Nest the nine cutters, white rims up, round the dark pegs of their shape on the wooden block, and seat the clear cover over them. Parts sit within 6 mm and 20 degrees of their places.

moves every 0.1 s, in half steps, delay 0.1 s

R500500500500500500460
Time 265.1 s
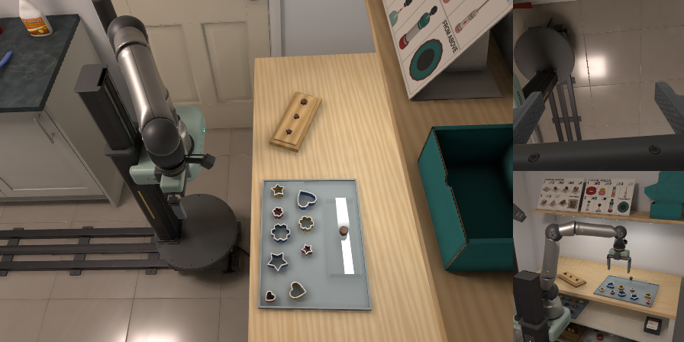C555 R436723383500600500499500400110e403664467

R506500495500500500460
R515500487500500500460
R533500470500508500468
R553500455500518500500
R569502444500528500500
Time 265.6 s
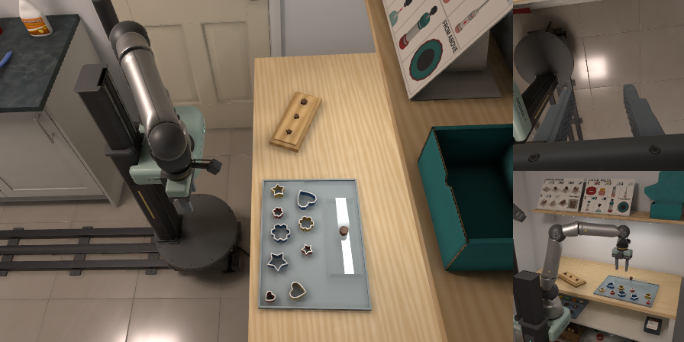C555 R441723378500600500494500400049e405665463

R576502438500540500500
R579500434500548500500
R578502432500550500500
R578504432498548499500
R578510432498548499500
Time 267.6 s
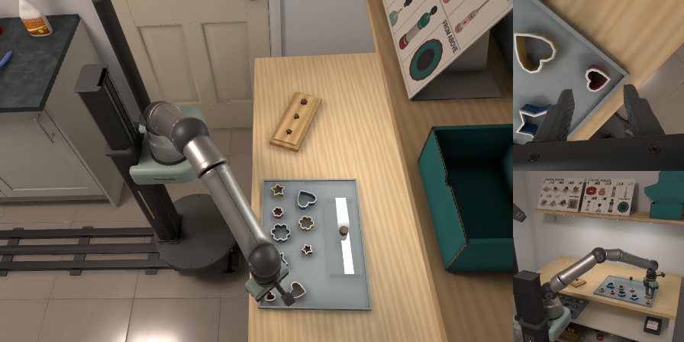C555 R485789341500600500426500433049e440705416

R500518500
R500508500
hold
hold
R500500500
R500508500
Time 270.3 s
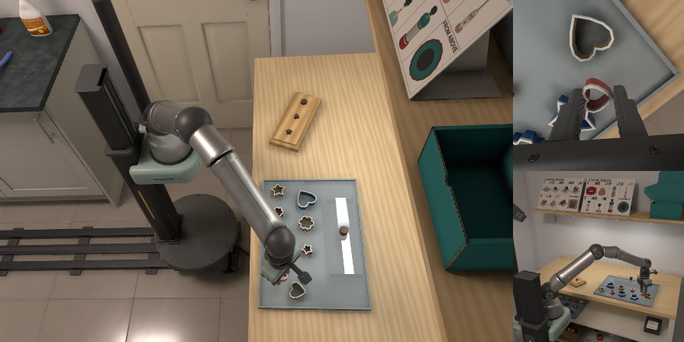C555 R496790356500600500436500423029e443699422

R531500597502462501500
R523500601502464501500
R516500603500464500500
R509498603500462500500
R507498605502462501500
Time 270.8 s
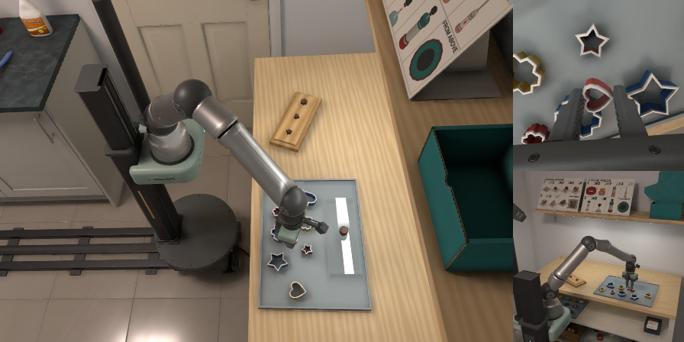C555 R503790381500600500464500407029e443688435

R506500603502464501500
R505500605500462500500
R505500605500462500500
R506500603502464501500
R509500603502464501500
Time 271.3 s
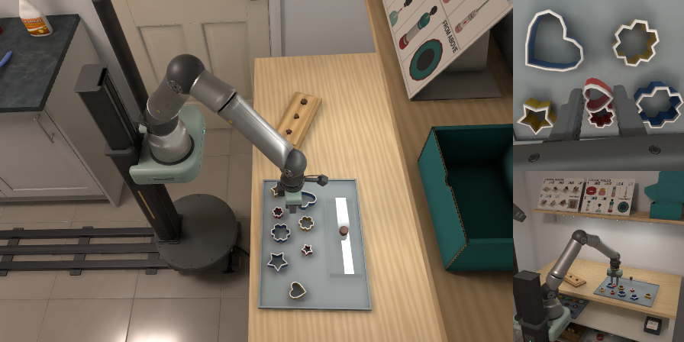C555 R505790413500600499505499400029e439680448

R506500603501462498500
R506498603501462498500
R509500603502462501500e496490525
R510500604502462501500e500494523
R509498603500464500500e502494527
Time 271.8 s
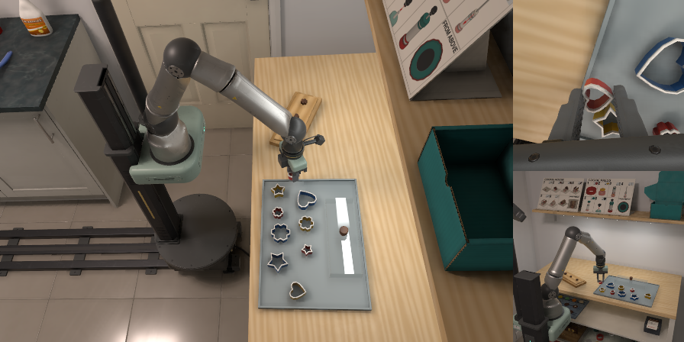C555 R507790439500600500537500407029e438675457

R512494603500464500500
R511484600500464500500
R510474599500464500500
R510466599500464500500
R512468598502464501500
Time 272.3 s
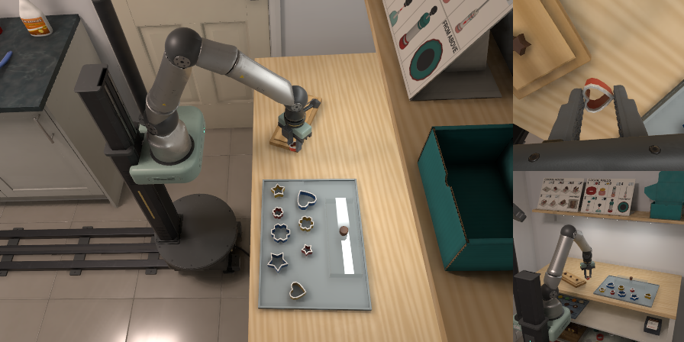C555 R510786471500600499570500428029e438673465

R511478600502464501500
R511488600501466498500
R512496593501472498500
R511502580500478500500
R509506563502488501500
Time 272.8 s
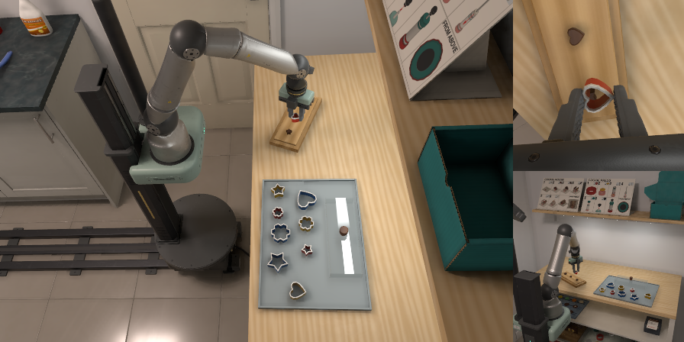C555 R513781498500600500589500455029e441674472

R506508545500496500500
R503508525
R503506512
R500504503
hold
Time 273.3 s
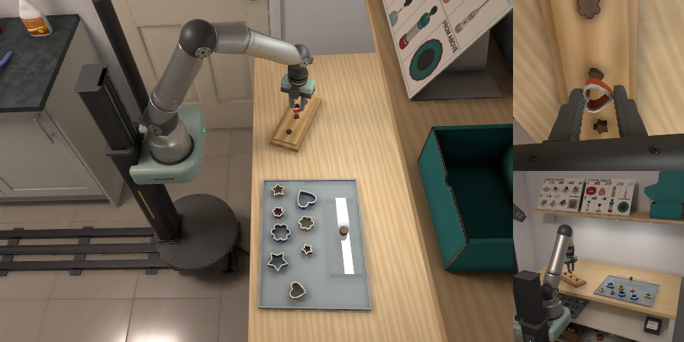C555 R515783509500600500592500460029e446676476

R500500500
hold
R500502500
R500512500
R499524502
R499530502
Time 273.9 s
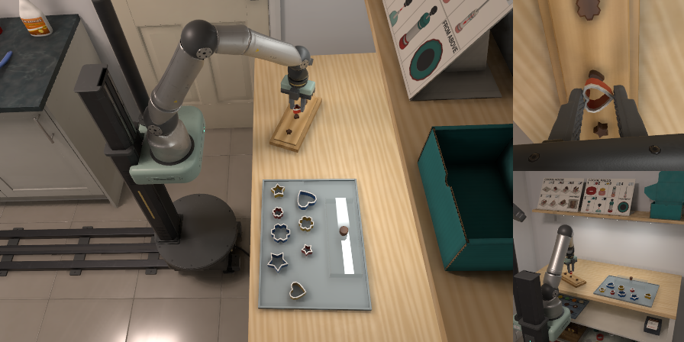C555 R515785509500600500592500460029e447677476

R499528502
R500520500
R500514500
R500514500
R500512500
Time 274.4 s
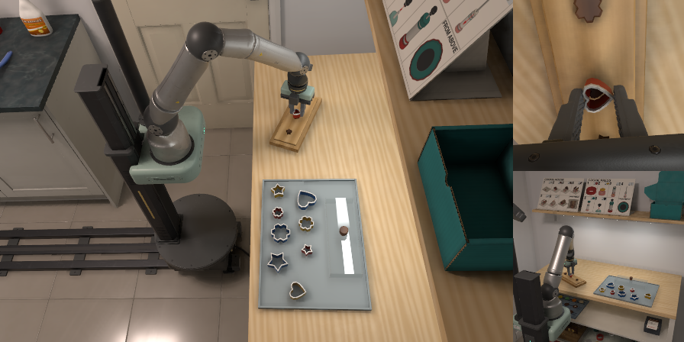C555 R514791510500600500592500460029e450679476

R500508500
R500506500
hold
hold
R500500500500500500522
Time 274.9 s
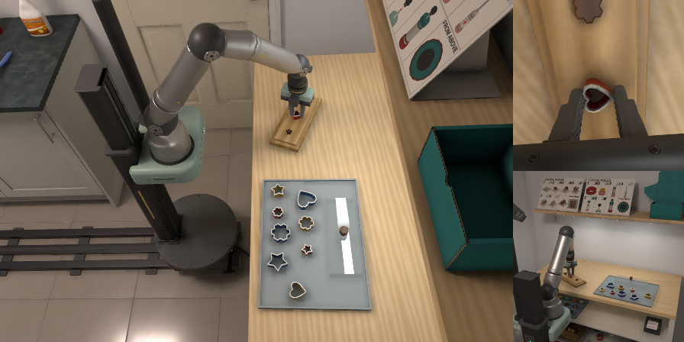C555 R514793510500600500592500460029e451679476

hold
hold
hold
hold
R500488500
R501478493
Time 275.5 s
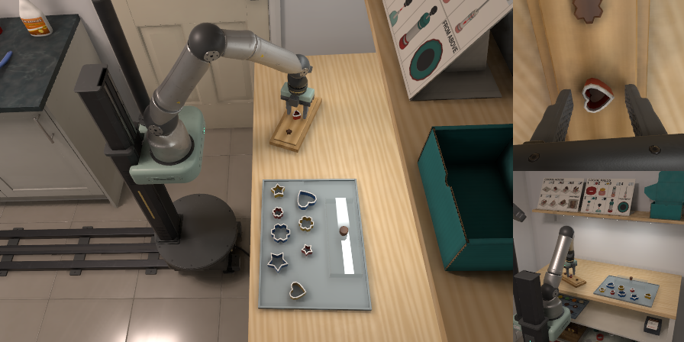C555 R514793510500600500592500460051e451679476

R501476466
R500480434
R500488409502502501500
R500496396500504500500
R501500392500504500500
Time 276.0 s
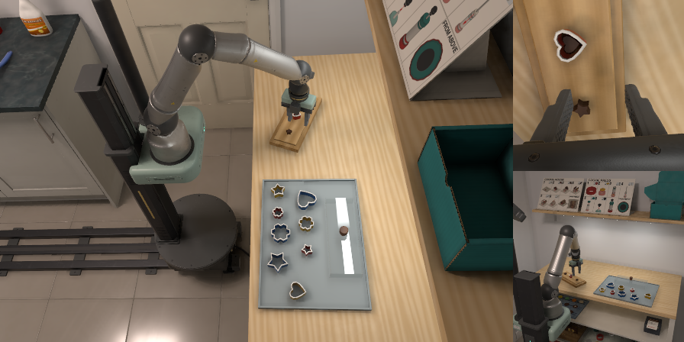C555 R515788493500600500591500459051e446676471

R501500392500504500500e486502456
R501500392
R501500392500504500500
R499500393
R499502390499504502500
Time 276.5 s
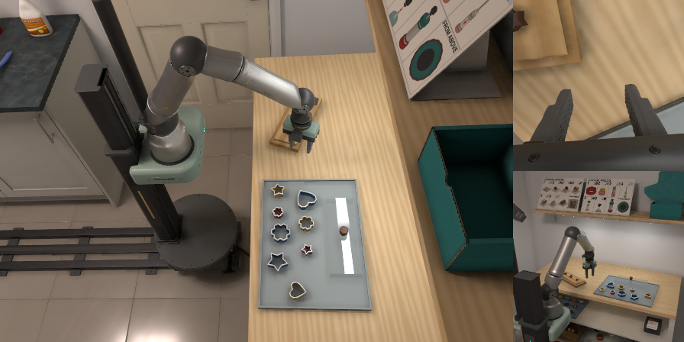C555 R515787463500600501590500456051e441677459

R501500392497504500500
R501500392498504499500
R501500392500504500500
R501502392500504500500
R502500393500504500500
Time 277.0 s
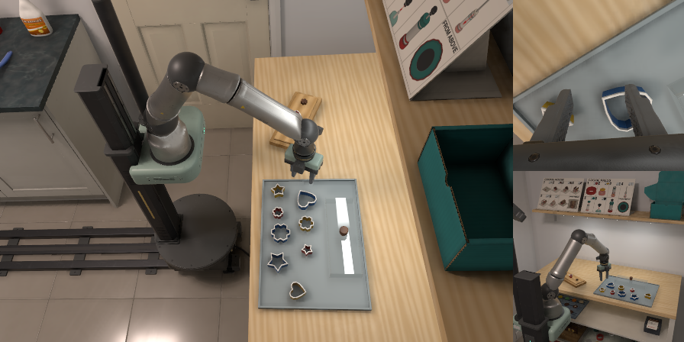C555 R515788432500600500588500452051e440680448

R499500393500504500500
R501500392498504499500
R501500392498504499500
R501500392500504500500
R499502393500504500500e503540447
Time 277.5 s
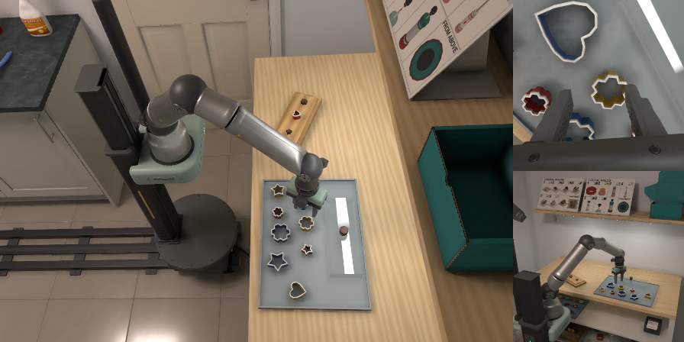C555 R515788402500600500586500449051e441687436

R500504402
R501508414498502499500
R502516436
R500522457
R500518477
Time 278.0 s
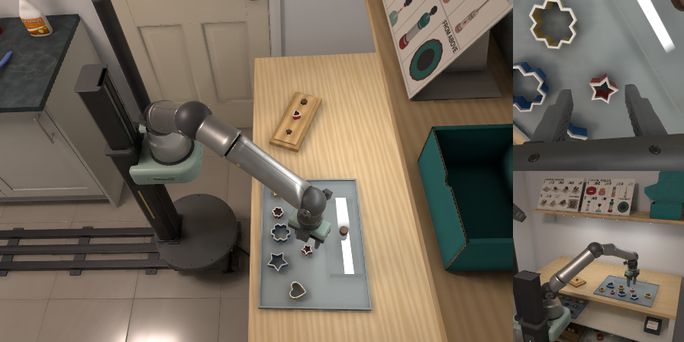C555 R515790379500600500585500448051e443698423

R501512493
R500506500
hold
R500500500
hold
R500502500
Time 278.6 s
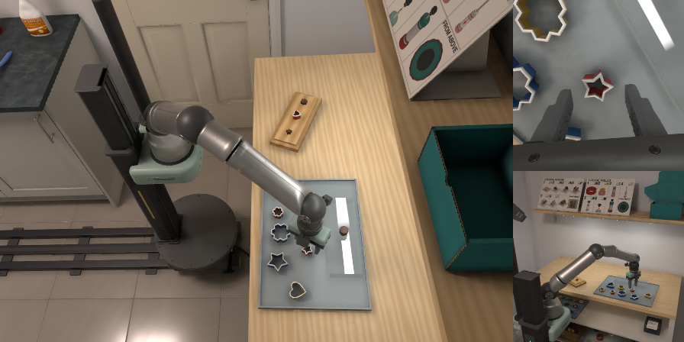C555 R515793377500600500585500448051e444701422

R500508500500502500500
R500516500
R500524500
R500526500
R500520500
